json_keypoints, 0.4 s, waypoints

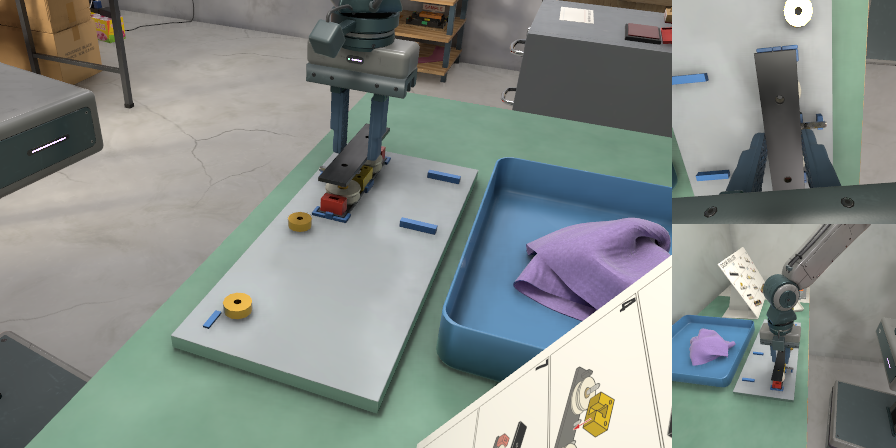R 535 274 71, 0 -1 -100, -99 -16 0, 31. Camera 844 -314 394, -41 73 -55, 86 51 3
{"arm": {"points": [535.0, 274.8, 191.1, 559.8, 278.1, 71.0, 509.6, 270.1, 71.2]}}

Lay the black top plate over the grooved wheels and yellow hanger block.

{"arm": {"points": [535.2, 275.0, 187.0, 554.8, 277.5, 67.0, 515.0, 271.1, 67.1]}}
